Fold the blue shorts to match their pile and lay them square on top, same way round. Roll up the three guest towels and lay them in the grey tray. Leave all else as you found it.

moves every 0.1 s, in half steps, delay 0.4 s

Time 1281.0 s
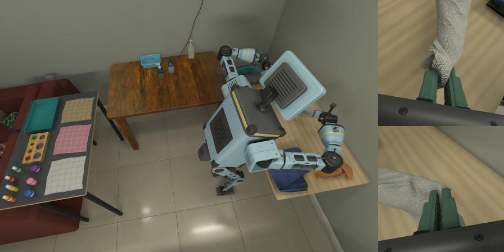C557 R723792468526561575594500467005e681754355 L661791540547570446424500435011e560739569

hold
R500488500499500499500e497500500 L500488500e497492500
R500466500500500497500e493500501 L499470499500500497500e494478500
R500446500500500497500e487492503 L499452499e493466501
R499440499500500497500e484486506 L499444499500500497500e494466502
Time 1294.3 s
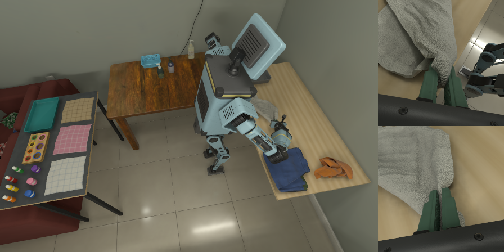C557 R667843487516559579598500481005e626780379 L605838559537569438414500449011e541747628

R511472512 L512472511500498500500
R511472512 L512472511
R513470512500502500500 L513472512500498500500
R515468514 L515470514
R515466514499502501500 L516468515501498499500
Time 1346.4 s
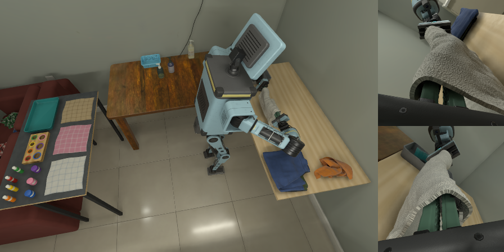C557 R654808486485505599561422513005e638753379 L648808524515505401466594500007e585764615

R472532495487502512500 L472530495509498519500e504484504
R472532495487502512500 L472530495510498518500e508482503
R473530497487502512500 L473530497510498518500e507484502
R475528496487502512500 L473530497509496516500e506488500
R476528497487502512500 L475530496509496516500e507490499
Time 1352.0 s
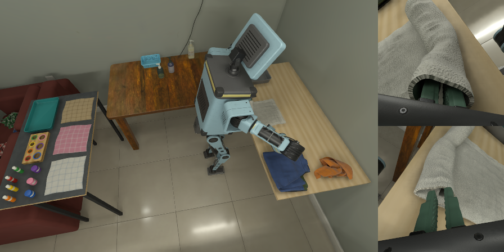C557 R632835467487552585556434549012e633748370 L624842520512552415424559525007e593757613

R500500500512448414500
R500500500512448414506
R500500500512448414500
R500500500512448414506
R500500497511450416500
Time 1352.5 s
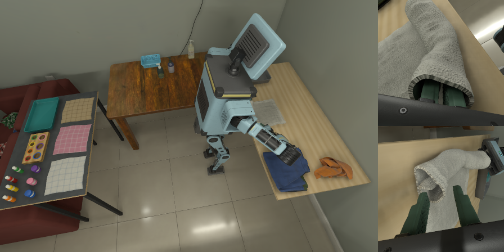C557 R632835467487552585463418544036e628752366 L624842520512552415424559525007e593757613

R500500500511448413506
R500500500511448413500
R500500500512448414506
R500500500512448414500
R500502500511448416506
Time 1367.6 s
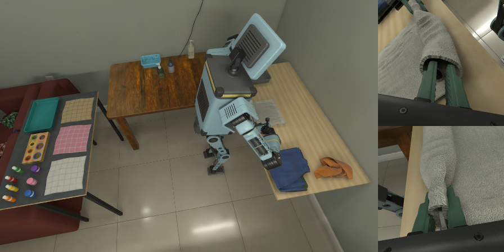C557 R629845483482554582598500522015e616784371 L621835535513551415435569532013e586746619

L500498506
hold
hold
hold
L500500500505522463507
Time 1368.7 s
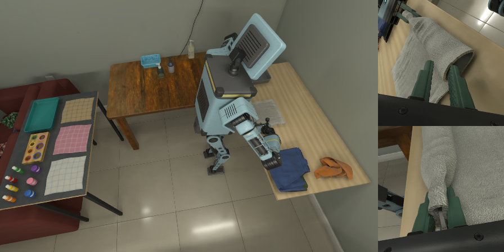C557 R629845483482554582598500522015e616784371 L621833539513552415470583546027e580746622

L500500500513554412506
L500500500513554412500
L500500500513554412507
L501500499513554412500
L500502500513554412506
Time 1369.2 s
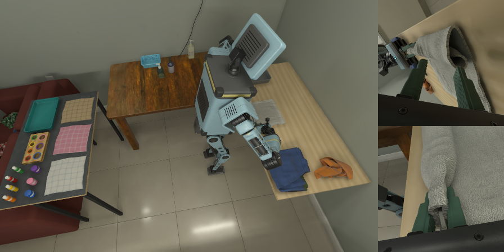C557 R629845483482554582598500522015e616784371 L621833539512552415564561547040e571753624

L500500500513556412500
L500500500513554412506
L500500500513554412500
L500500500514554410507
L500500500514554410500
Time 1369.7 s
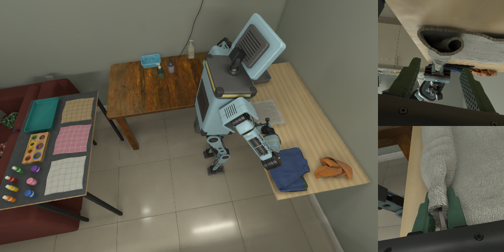C557 R629845483482554582598500522015e616784371 L621834539512551415598482504059e567758624

L500500500513554412506
L500500500513554412500
L500500500513556412506e496506498
L500500500513556412500
L501500499513554412507
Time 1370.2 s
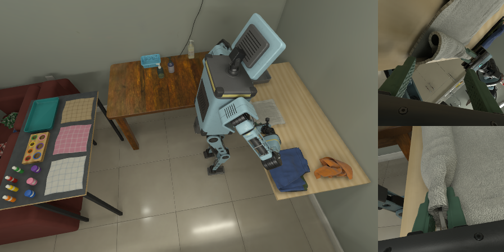C557 R629845483482554582598500522015e616784371 L621833539513552416542420457072e563761624

L499502499513554412500
L500500500512552417500
L500500500506532449500
L500500500501510483500
hold
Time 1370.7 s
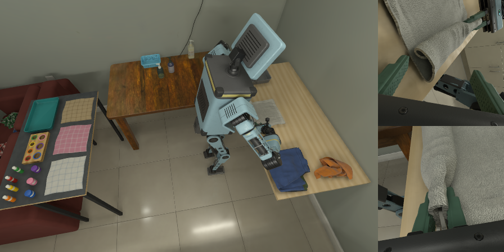C557 R629845483482554582598500522015e616783371 L621834539513552415447432450091e561764623

hold
L502500496502502496500
L502500490502506490500
L501500486502508487500
L501502486504508486500
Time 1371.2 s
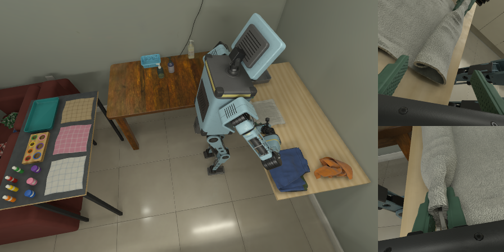C557 R629845483482554582598500522015e616783371 L621833539513551415414462465091e559765623

L501502486504510486500
L502504485504512483500
L504504483503510482500
L501506483503510482500
L501506483504512480500
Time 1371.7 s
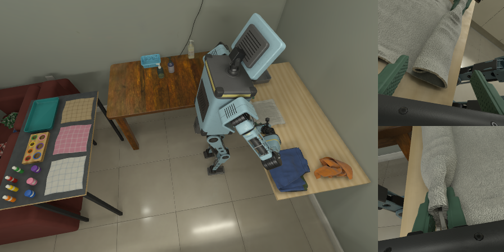C557 R629845483482554582598500522015e616783371 L621834537513552416410471468091e560766622

L503506482504512480500
L503508482504512483500
L503510482504510486500
L503514482504506489500
L503518482
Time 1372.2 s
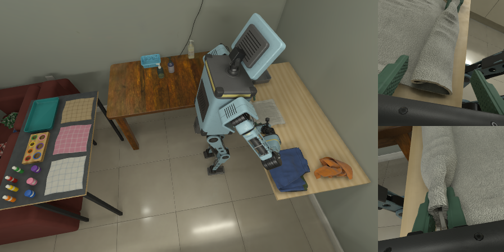C557 R629845483482554582598500522015e616783371 L622835532513553416403490479091e562770621

L504520483501500501500
L502522485501500501500e519510491
L502522490
L502520493
L502518496
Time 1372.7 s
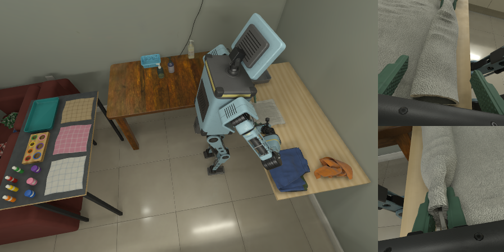C557 R629845483482554582598500522015e616783371 L622838527513554417401500485091e564773619

L500518497
hold
hold
hold
L500500500503500500488
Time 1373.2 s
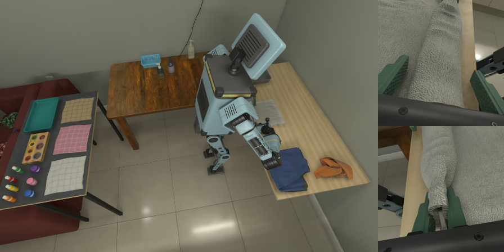C557 R629845483482554582598500522015e616784371 L623844524513554417401500485091e567776616

hold
L500500500500500500500
hold
L500500500500500500489
L500500500
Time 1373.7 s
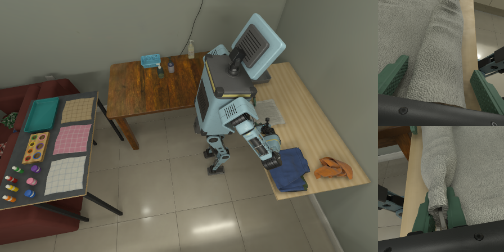C557 R629845483482554582598500522015e616784371 L623845524513555417401500485086e568777616

hold
hold
L500500500500500500490
hold
L500500500500500500497
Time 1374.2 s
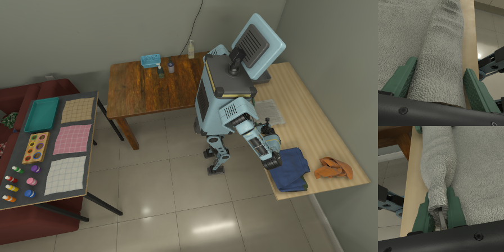C557 R629845483482554582598500522015e616784371 L623845524513555417401500485068e568777616

hold
hold
hold
L500500500500500500490
hold
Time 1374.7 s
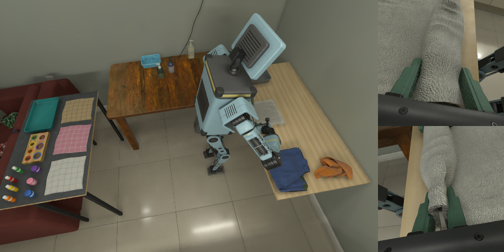C557 R629845483482554582598500522015e616784371 L623845524513555417401500485055e568777616

hold
hold
L500500500500500500490
hold
L500500500500500500497
hold
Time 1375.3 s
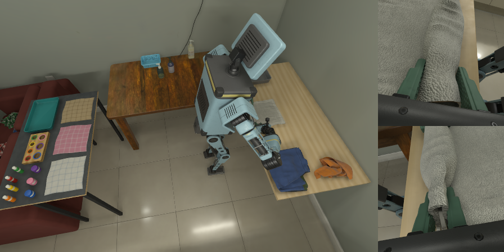C557 R629845483482554582598500522015e616784371 L623845524513555417401500485045e568777616

hold
hold
L500500500500500500490
hold
hold
hold
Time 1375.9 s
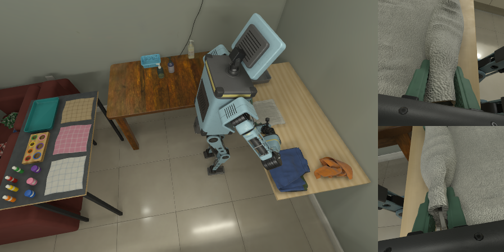C557 R629845483482554582598500522015e616784371 L623845524513555417401500485032e568777616

L501502501500500500490
L501502501500500500490
L501500499500500500493
L501500499500500500493
L500502500500500500494
L501502501500500500494
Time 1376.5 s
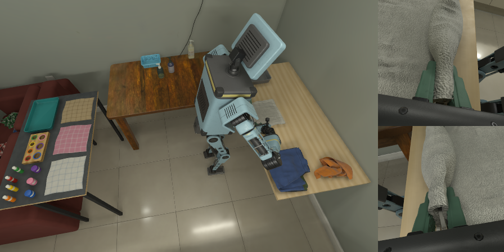C557 R629845483482554582598500522015e616784371 L623845524513555417401500485015e568777616

L501502501500500500494
hold
hold
hold
R501490499500502500500 L501490501
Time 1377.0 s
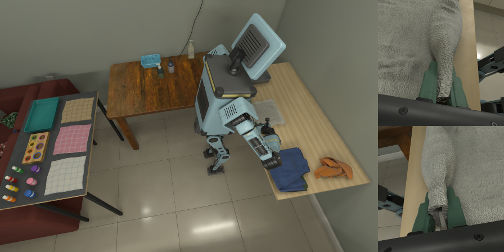C557 R629845483482554582598500522015e616784371 L623845524512554417401500485011e568777616

R501478499501504501500 L501480501499498499500
R503474500503506500500 L500476500
R503472503503506500500 L501474499497500500500
R504472502504506502500 L503472500496500501500
R503472500505506503500 L503472500494500500500
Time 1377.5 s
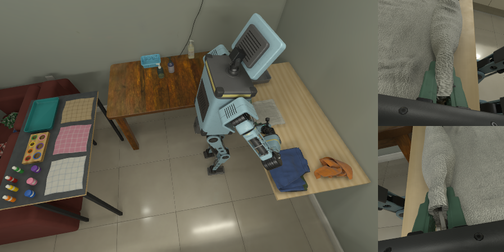C557 R629844483482554582598500521015e616783370 L623844524513554417401500485011e568777616

R503470500508506506500 L503470500490498501500
R504466502511506509500 L504468499486496505500
R504466502512504511500 L504466499485496508500
R507464502513504512500 L508464501484496509500
R508462501515504514500 L508462501483496507500
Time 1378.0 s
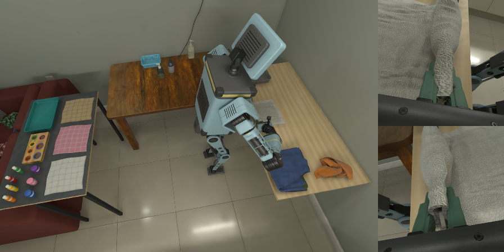C557 R630836483486550585599502515015e616780368 L623836524513551415401499484011e566774618

R510462502513504512500 L508462501483496507500
R510464502513504512500 L510464499483496507500
R511466501515506514500 L511466501481494509500
R511472501515506514500 L510470499482494510500
R508476501513504515500 L508476501484496512500
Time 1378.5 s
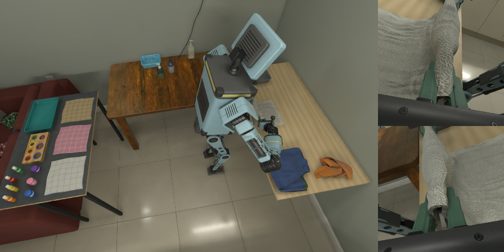C557 R632826483485538591599511512015e612781365 L625826524513539409402490481010e564773619

R507480502509504519500 L508480501486496518500
R507484502504504523500 L508482501490496522500
R508484501501504526500 L507484502490496525500
R507484499500504527500 L507486502491496526500
R506486500500504527500 L506486500491496526500
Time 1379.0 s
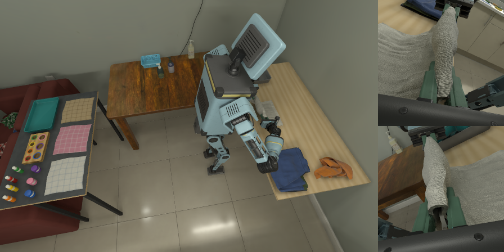C557 R635818484485524596596525509015e609784365 L628818524515524404405476479010e562775619

R507488499501504528500 L507486499491496526500
R507488499501504528500 L508488501491496526500
R508486501501504528500 L507488502491496529500
R507486502501504528500e510492502 L506488500491496529500
R506488500501504528500 L506488500490496528500
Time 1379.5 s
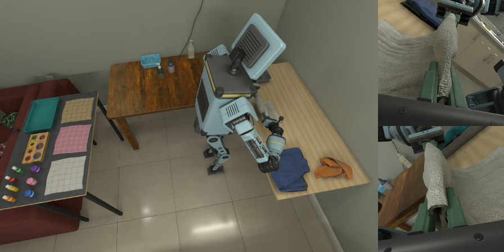C557 R636814484483520596588546506015e610783365 L630814524513520403413455479010e564774618

R507490499501504528500 L507488502490496528500e510492502
R507490499501504528500 L508490501491496529500
R507488499500504530500 L508490501491496529500
R507490499500504530500 L506488500490496531500
R508490501501504531500 L506490500490496531500
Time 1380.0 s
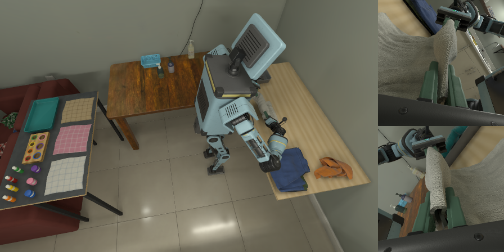C557 R638810484482514597573569504015e612782365 L632810525512514402429432482010e566773618

R508490501501506531500 L507490502491494529500
R507490499501506531500 L510490502490494531500
R507490499501504531500 L508490501490496531500
R508492501501504531500 L508492501490496531500
R508492501501504531500 L508492503490494531500
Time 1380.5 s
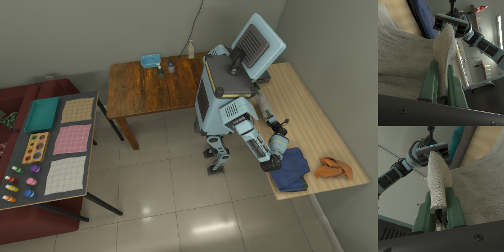C557 R640808484482509598550587502015e613781366 L634808524512509401451414486010e568773618

R508492501501504531500 L508492503491496532500
R510492499498504531500 L508492503491496532500
R510492499497502532494 L508492503494498532500
R508492501497500532494 L508492503494500532500
R508492501497500532495 L510492502494500535500
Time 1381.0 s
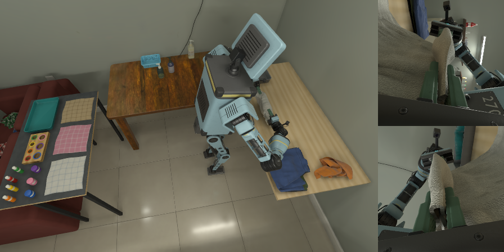C557 R642805485484503599522598501012e614781366 L636805525515503401478403494010e569772618

R508494501495500534500 L508494501494500535500
R508494501496500535500 L508492503495498534500
R508494501496500535500 L508494503495498534500
R508492501495500534500e514482501 L510494502492500534500
R508492501495500534500e514482501 L510494502492500534500
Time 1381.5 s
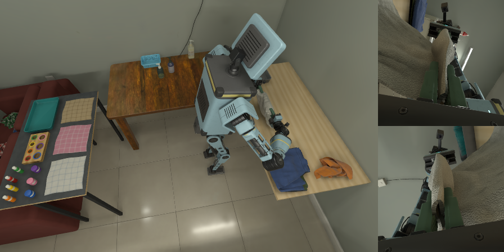C557 R645803485484501599488599497010e617778367 L639803525514501401513401501010e572771618

R510494499496500535500e511488501 L510494502494500535500
R508494501496500535500e510490502 L507492502494500535500
R510494502495500534500 L507494502495500534500
R511492501497500532500 L510494502495500534500
R508496501496500535500 L510496502494500535500e513488499
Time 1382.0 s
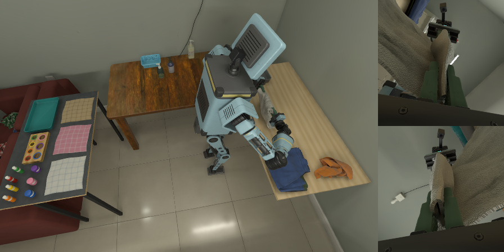C557 R647801485484500599459591493010e619776368 L641801526514500401540409506010e574769618

R508494501496500535500 L510494502494500535500
R510494502495500534500 L510494502495500534500
R510496502495500534500 L510496502495500534500
R511494501496500535500 L510494502494498535500
R510496499496500535500 L510496502494500535500
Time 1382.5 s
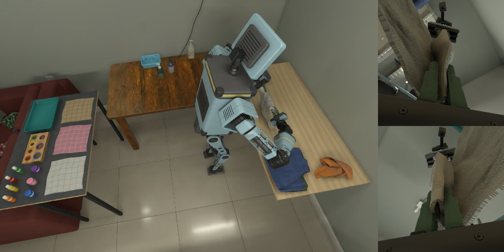C557 R650799486484499599432573490010e622773369 L644799526514499401567427510010e577767618

R508494501495500534500 L510496502495500534500
R508496501495500534500 L510496502495500534500
R510496502495500534500 L508496503494500535500
R510496502497500532500 L508496503494500532500
R506498500499500520500 L506498500497500518500
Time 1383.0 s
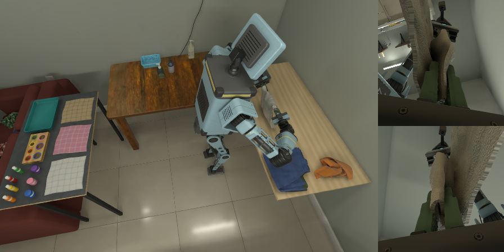C557 R653798486484498599413547487010e625771370 L646798526514498401587452514010e579765617

L501500499500500506500
hold
hold
hold
hold
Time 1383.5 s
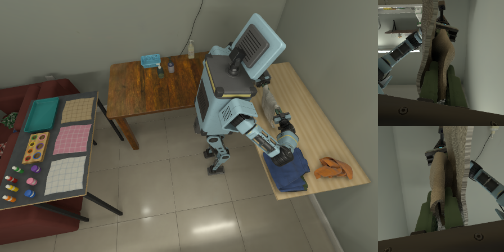C557 R655797487485497599404524486010e627769371 L649797527515498401596475515010e581764617

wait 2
R504498499498500515500 L504498502496500514500
R509496498495500528500 L508498503494500529500
R510498499494500532500 L510496502494502535500
R508498501495498534500 L510498502495502534500
R508498501497498532500 L511498504497500532500
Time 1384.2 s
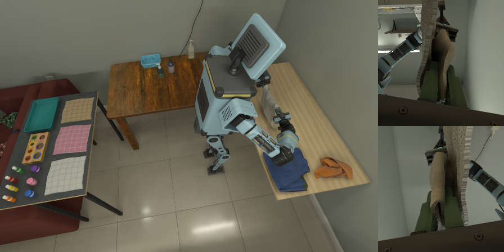C557 R655797487485497599404523486010e627768371 L648797527515497401596476515010e582764617

R510498502497500532500 L510498502494500532500e511488498
R511496501495500534500 L510498502494500532500
R510498499494498532500e514482507 L510498502497502532500
R508498501495498531500e514482507 L510498502497502532500
R510498502495500531500 L510498502495500531500
